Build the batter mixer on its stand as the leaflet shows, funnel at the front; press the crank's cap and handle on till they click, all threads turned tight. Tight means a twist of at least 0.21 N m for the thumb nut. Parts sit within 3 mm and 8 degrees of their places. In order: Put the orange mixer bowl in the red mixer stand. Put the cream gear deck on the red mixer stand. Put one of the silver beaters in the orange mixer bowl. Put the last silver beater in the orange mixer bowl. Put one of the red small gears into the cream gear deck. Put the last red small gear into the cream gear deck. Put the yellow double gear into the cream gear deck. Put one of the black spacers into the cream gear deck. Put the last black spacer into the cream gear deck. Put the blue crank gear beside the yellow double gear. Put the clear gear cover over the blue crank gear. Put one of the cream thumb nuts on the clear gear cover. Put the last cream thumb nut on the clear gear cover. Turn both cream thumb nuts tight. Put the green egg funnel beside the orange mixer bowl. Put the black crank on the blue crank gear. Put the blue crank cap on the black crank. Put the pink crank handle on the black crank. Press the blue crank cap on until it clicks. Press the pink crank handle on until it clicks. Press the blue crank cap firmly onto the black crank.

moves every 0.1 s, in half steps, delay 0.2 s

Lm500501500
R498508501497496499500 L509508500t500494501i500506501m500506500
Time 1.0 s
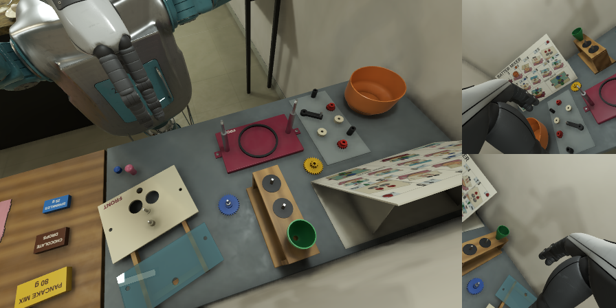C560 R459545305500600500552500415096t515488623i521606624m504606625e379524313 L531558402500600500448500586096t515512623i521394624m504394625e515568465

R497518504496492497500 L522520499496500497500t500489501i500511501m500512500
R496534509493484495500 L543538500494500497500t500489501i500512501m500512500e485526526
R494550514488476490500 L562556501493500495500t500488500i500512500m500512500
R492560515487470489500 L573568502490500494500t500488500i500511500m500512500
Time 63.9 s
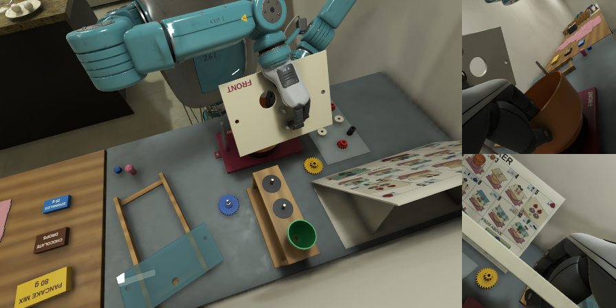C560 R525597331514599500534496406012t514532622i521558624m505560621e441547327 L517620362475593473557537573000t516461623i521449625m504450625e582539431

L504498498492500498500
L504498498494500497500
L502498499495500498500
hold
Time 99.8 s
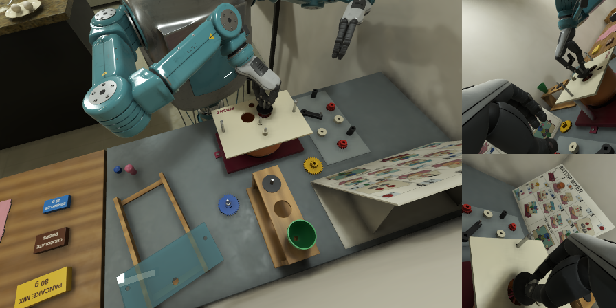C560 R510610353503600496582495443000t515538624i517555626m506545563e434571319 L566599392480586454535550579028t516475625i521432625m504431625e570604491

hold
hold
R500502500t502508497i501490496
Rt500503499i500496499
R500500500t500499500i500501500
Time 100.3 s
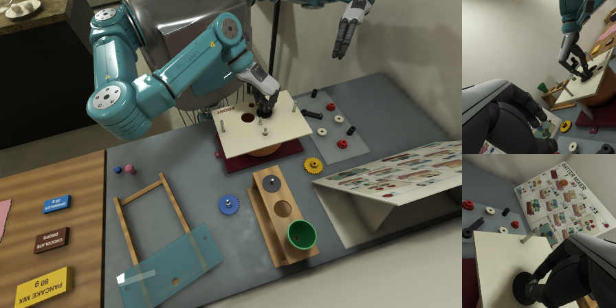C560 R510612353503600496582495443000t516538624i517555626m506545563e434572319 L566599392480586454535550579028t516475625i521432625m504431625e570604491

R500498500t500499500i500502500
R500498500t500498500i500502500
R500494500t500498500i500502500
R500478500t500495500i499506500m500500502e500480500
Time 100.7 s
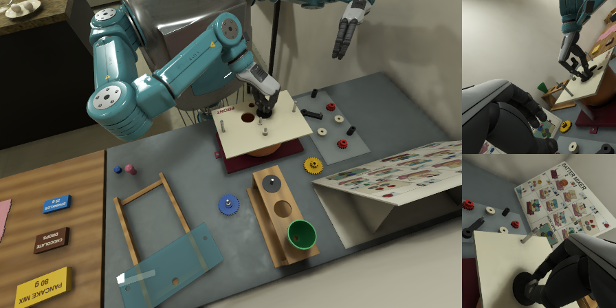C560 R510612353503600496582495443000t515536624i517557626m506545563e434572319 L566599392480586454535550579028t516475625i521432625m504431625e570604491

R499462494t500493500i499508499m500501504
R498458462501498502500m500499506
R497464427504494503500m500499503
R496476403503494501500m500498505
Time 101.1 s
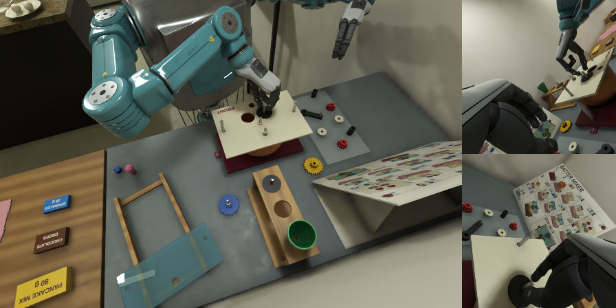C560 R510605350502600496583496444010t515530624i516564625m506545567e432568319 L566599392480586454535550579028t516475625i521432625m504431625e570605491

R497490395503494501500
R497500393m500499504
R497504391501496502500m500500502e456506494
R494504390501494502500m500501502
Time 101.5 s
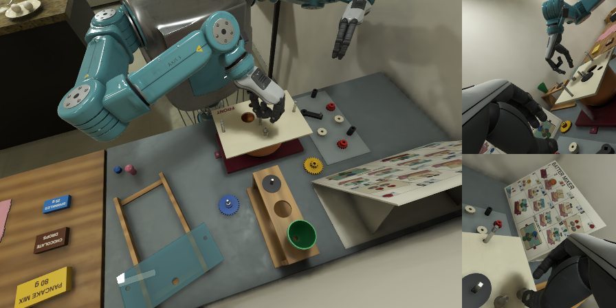C560 R509602331501600498585498447011t515529624i516566625m506543572e421570316 L566599392480586454535550579028t516475625i521432625m504431625e570605491

R495502392502494499500
R495506401502496499500
R497504413501496502500
R498502436
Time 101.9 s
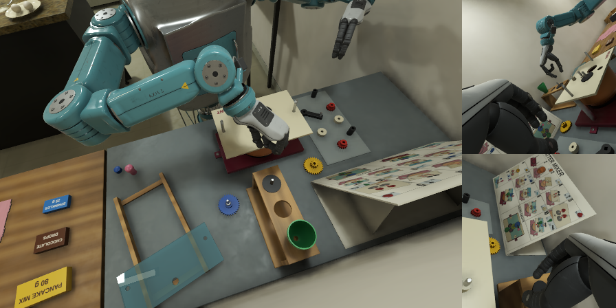C560 R508603308501600500587499450011t515529624i516566625m506544574e415571316 L566599392480586454535550579028t516475625i521432625m504431625e570604491

R499502460
R500502479
R501500493
hold
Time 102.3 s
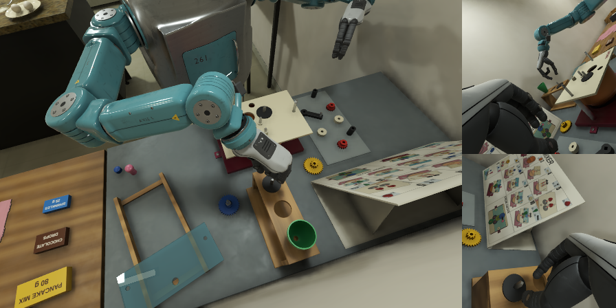C560 R508604296500600501587500451011t515529624i516566625m506544574e416572316 L566599392480586454535550579028t516475625i521432625m504431625e570604491

R500500500500498500500
R500500500
hold
hold
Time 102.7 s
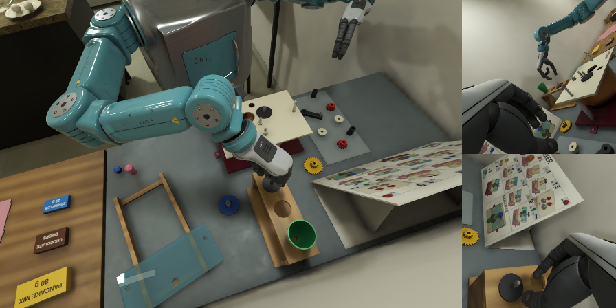C560 R508604296500600500588500452011t515529624i516566625m506544574e416572316 L566599392480586454535550579028t516475625i521432625m504431625e570604491

Lt499504501i499494502m500504498
Lt499515502i498482503m500516486
Lt500528500i496471500m501522470
Lt500531498i495472497m502518460
Lt500523496i496481496m502508467
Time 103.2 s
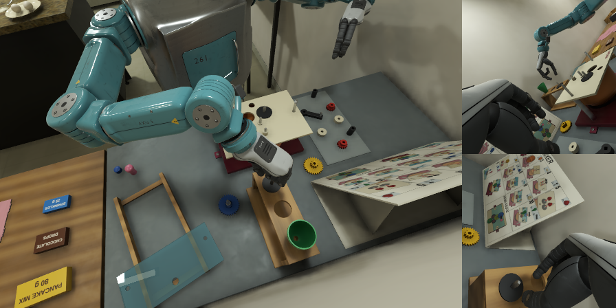C560 R508604296500600500588500452011t515529624i516566625m506544574e416572316 L566599392480586454535550579044t515489627i519413628m505448609e570604491

Lm501503484
Lt500505499m500501493
Lm500500496
hold
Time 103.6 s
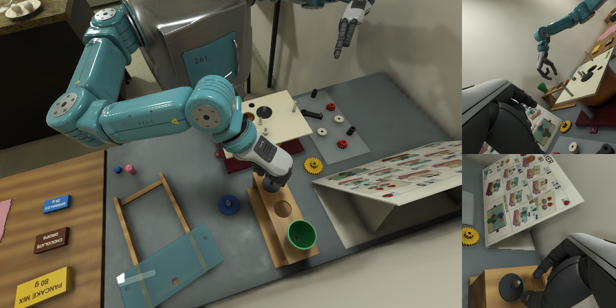C560 R508604296500600500588500452011t515529624i516566625m506544574e416572316 L566599392480586454535550579071t515512623i515395624m506457577e570604491

R503504501500504500500 Lt500489502i500511502
R506512503500510500500 Lt500488502i500516502
R510526506500516500500 Lt500488501i500515501
R513538507500522500500 Lt500490500i500511500
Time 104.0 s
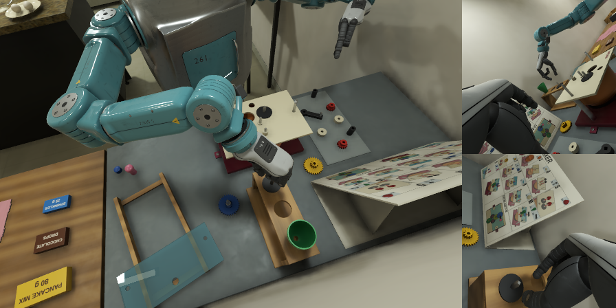C560 R508605296500600500586500449011t515529624i516566625m506544574e417572316 L566599392480586454535550579058t515504625i515405626m506456574e570604491

R512542505500518500500 Lt500491500i500510500
R507536501e503510501 Lt500490500i500511500
R502524499500502500500 Lt500490500i500511500
R500510500 Lt500491500i500510500
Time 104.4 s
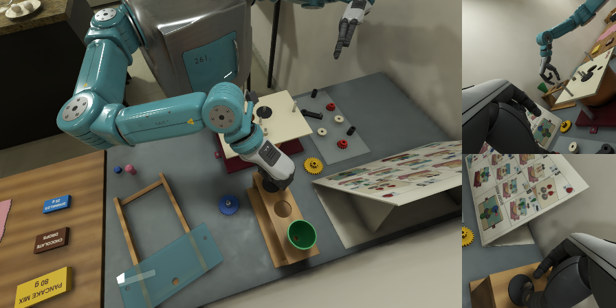C560 R511613297500600501580500440011t515529624i516566625m506544574e419575316 L566599392480586454535550579037t515490625i515421626m506456574e570604491

R498504501 Lt500491500
Lt500491500
Lt500500499i500504499
Lt501496498i501508498m500500498
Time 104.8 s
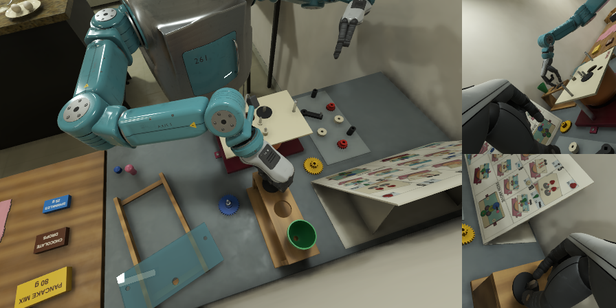C560 R511614297500600501580500440011t515529624i516566625m506544574e418575316 L566599392480586454535550579023t515481625i515429626m506456574e570604491

Lt500499500i500501500m500500501
Rt500504500i500497500 Lt500493500i500503500m500500499
Lt500490499i500506499m500500497
R501500497i500497500 Lt500499500i499497500m500500501
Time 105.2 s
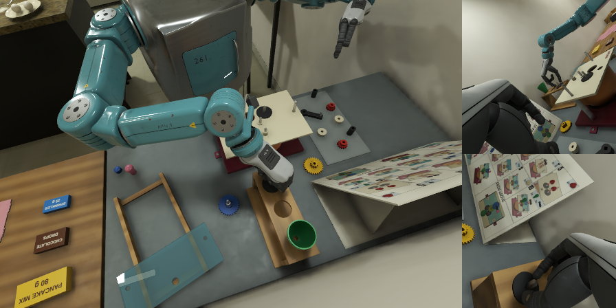C560 R511614297500600501580500440010t515529624i516565625m506544574e418575316 L566599392480586454535550579018t515478624i516433625m506457574e570604491

Rt500503500i500497500 Lm500500502
Ri500497500
Rt500503500i500497500
Rt500503500i500497500
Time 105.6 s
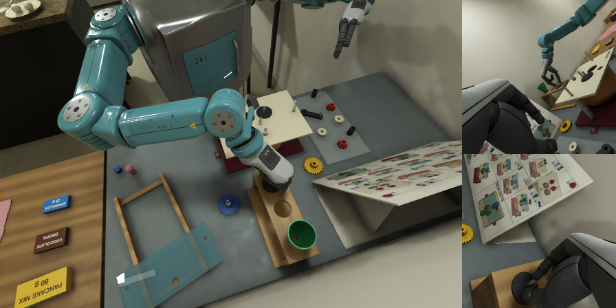C560 R511614297500600501580500440004t515534624i516561625m506544574e419575316 L566599392480586454535550579017t515476624i515431625m506457574e570604491

Rt500503500i500496500
Rt499503500
Rt499503500i500496500
Rt500499500i501496500
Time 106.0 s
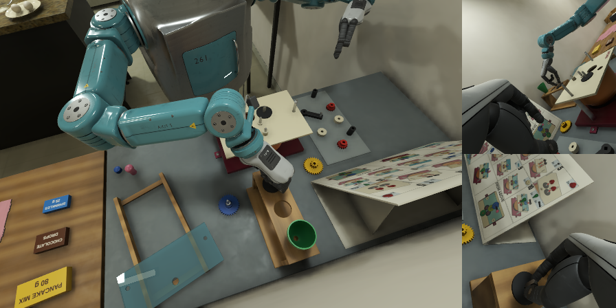C560 R511614297500600501580500440000t515537624i516558625m506544574e419575316 L566599392480586454535550579018t515476624i515430625m506456574e570604491

Rt501503499i501497499
Rt501508497i501493497m500500497
Rt502513495i502489495
R500490500t501512496m500500497
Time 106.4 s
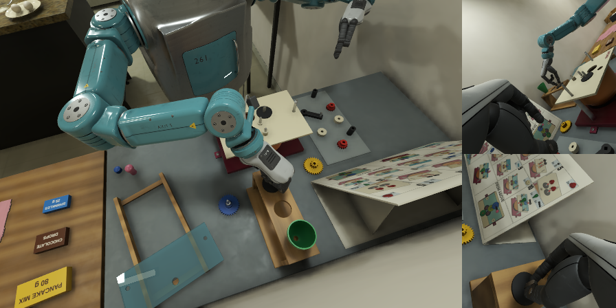C560 R511614297500600501580500440000t515537624i516556625m506544573e419575316 L566599392480586454535550579018t515476624i515430625m506456574e570604491

R500472500m500500497
R501452502m500500497
R501436502m500500497
R500428500m500500497
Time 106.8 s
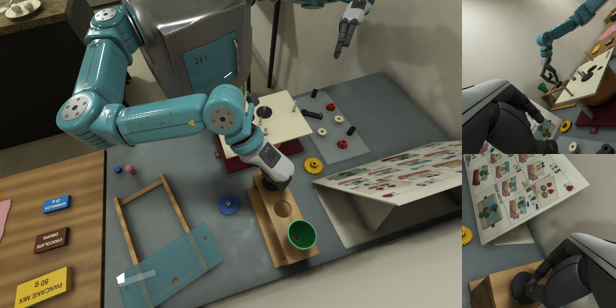C560 R511609297500600501580500440000t515538623i517555625m506544569e419573316 L566599392480586454535550579018t515476624i515430625m506456574e570604491

R500426500
R499426503m500500497
R498428510e507458505
R493438533500498500500m500500497e496462505
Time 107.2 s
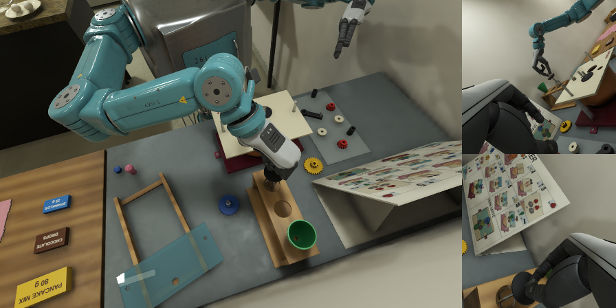C560 R511591297500600501580500440000t515538623i517555625m506544565e421566316 L566599392480586454535550579018t515476624i515430625m506456574e570604491

R483456566
R477472589500496500500
R475482599500494500500
R476488601
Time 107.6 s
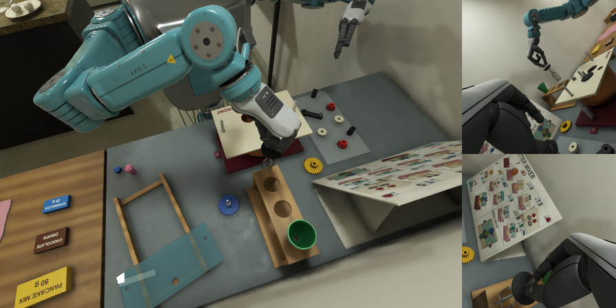C560 R508583309500600500581500441000t515538623i517555625m506544563e419560317 L566599392480586454535550579018t515476624i515430625m506456574e570604491

R476492601501496502500e492482502
R476496603501496502500
R476500603503496501500
R478504595502496499500
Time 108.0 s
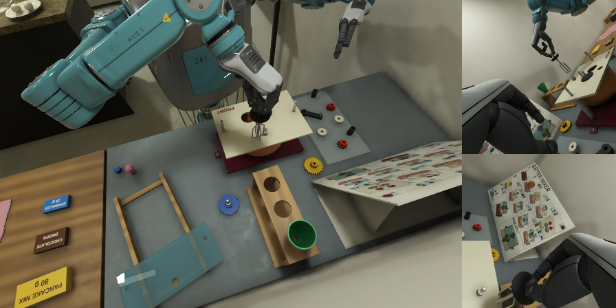C560 R502581331500600500583500444000t515538623i517555625m506544563e418556318 L566599392480586454535550579018t515476624i515430625m506456574e570604491

R480512585502494499500
R485522562t502511496m500501500
R494528532501498502500
R498522510
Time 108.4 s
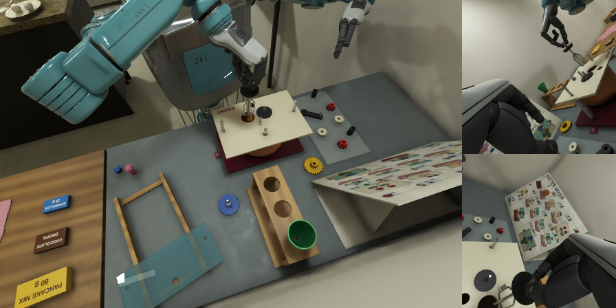C560 R498584348501600500584499446000t516539623i517555625m506544563e421555318 L566599392480586454535550579018t515476624i515430625m506456574e570604491

R498512501
hold
R500500500
hold
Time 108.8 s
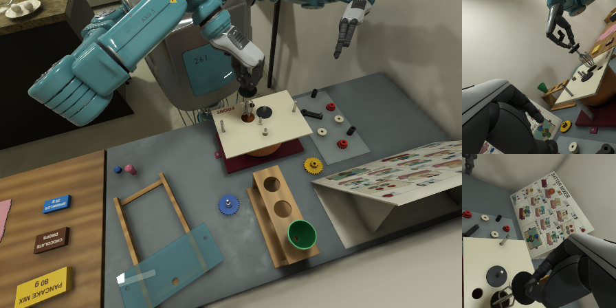C560 R498587350500600500585500447000t516539623i517555625m506545563e421556318 L566599392480586454535550579018t515476624i515430625m506456574e570604491

hold
R499502498499502498500
R498506496497506495500
R498508496496506493500
R498508496497506495500
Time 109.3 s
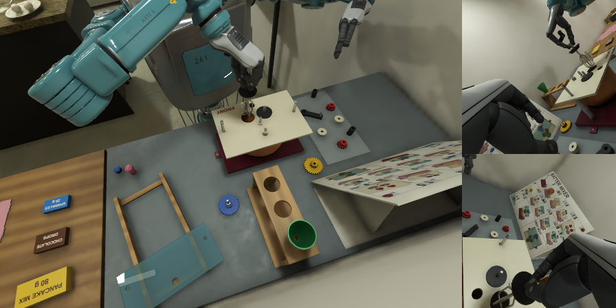C560 R498588349502600499584498445000t516539623i517555625m506545563e421557318 L566599392480586454535550579018t515476624i515430625m506456574e570604491

R497512499
R497518499
R500532500e496510497
R500544500
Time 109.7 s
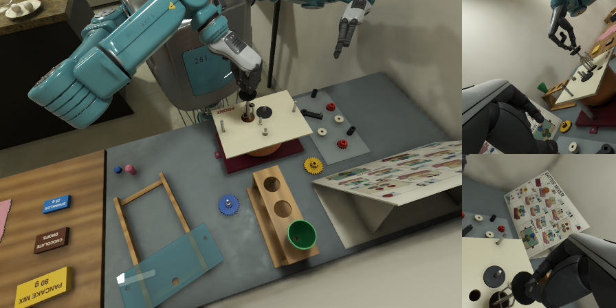C560 R497591349504600498582495443000t516539623i517555625m506545563e420558317 L566599392480586454535550579018t515476624i515430625m506456574e570604491

R500554500
R500558500
R500558500
R500556500
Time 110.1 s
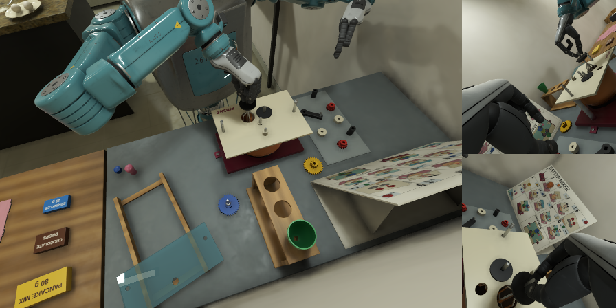C560 R497603349504600498582496443000t516539623i517555625m506545563e420564316 L566599392480586454535550579018t515476624i515430625m506456574e570605491

R500546500
R500532500
R500516500
hold
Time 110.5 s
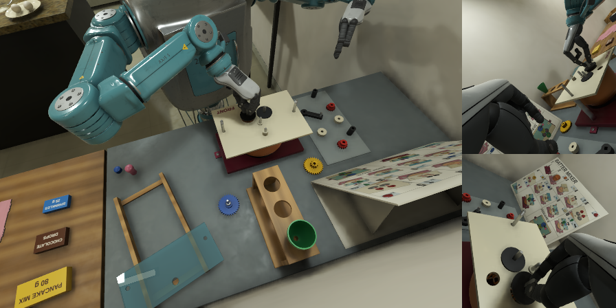C560 R498611349504600498582495443000t516539623i517555625m506545563e419570316 L566599392480586454535550579018t515476624i515430625m506456574e570604491

hold
hold
R500500500t501505498i500495498 L503512496505498497500
R500502500t500499500i500499500 L508524489512496496500
Ri500501500 L512540480519492492500
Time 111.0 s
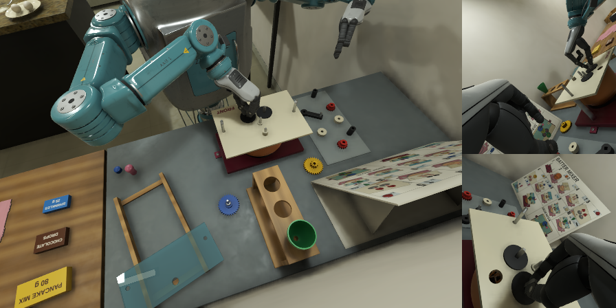C560 R497611349504600498582496443000t516539623i517556625m506545563e419571316 L566599391480587454535550579018t515476624i515430625m506456574e570604491

R500498500t500499500i500501500 L515552476524488490500
Rt500498500i500502500 L517560473528488489500
R500494500t500497500i500503500 L516560471528488489500e540390481
R500486500t500492500i500508500m500498503 L514552475525490491500e538344478
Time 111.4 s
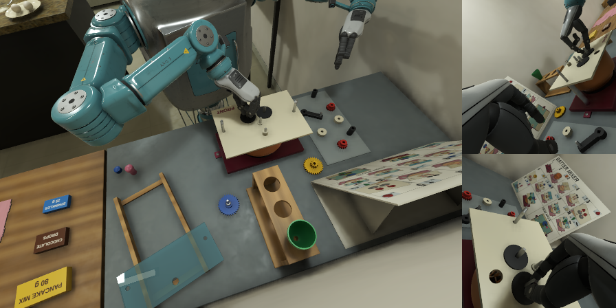C560 R497611349504600498582495443000t516537624i517557625m506545563e419571316 L569609388488594467532535588018t515476624i515430625m506456574e576593490

R500478500t500492500i499508500m500499503 L513544482521490493500
R500476500m500499507 L515540485520490494500
R491466482495494496500t500497501m500500506 L515542481520490494500
R478456459492486489500 L515546476520490494500
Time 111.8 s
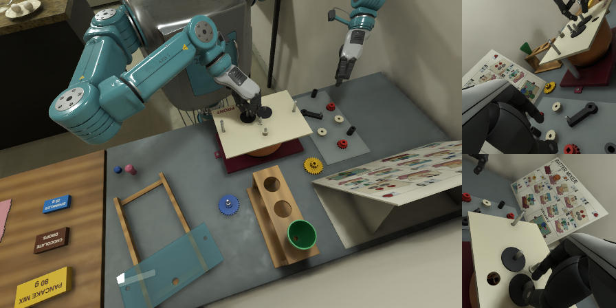C560 R498608349504600498582495443010t516529624i516565625m507544566e420568316 L572620384495599484526516595018t515476624i515430625m506456574e581559482

R462456436491482482500i499501500m500501503e387498501 L509540479518492495500
R451472420491482482500t500499500m500500502e362508510 L505528484513494495500
R443482415491482482500m500500502e357520524 L502516492
R438486417491480482500m500500502 L504506498502500499500
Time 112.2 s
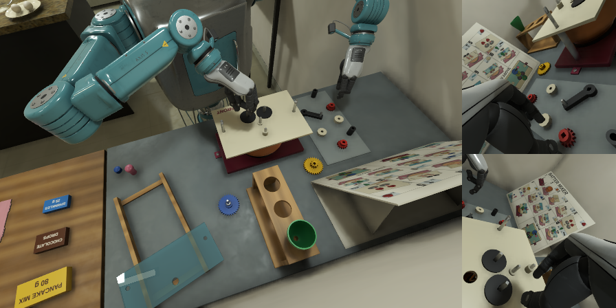C560 R491599336515599493587483453014t515527624i515567625m507544572e399568316 L575629380500600499520501598018t515476624i515430625m506456574e583547466

R452490439493484486500
R476494472 L500500500
hold
hold
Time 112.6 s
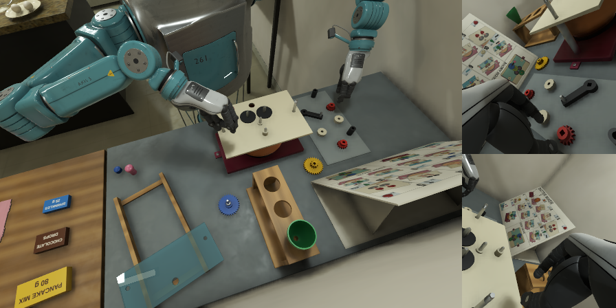C560 R482597324525596490589473463014t515526624i515568625m507544574e377571323 L575630380500600499520501598018t515476624i515430625m506456574e583547465

hold
hold
R465496476498492492500 L497510499500496500500
R428490454494482485500 L495524498500494500500e495478469
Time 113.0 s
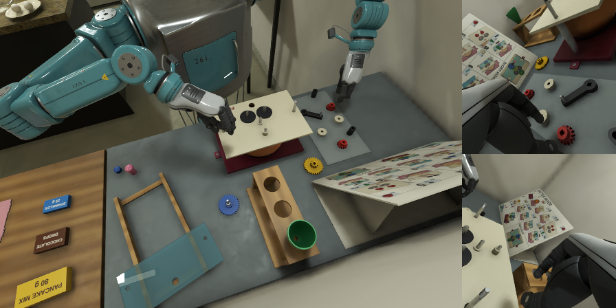C560 R482597324525596490589473463014t515526624i515568625m507544574e378571323 L575630380500600500520500598018t515476624i515430625m506456574e583547465

R401486458493480479500 L488536499502492499500e491464448
R398484475493480479500 L490542498502492499500
R408492488494480480500 L495536498500494500500
R420504495496482484500 L498526501
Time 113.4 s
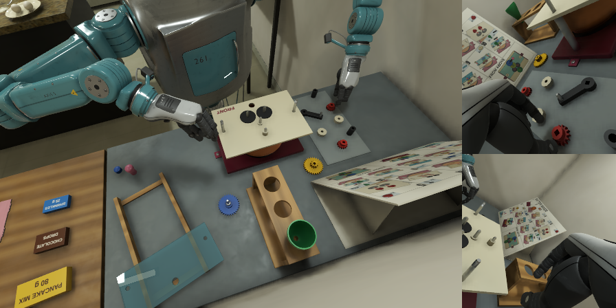C560 R467595317537592490589462475014t515526624i515568625m507544574e354572340 L574636379500600500515500599018t515476624i515430625m506456574e581540455

R447514499498486488500 L498512501
R475520500499492489500 L500504500
R493516499500496496500
hold
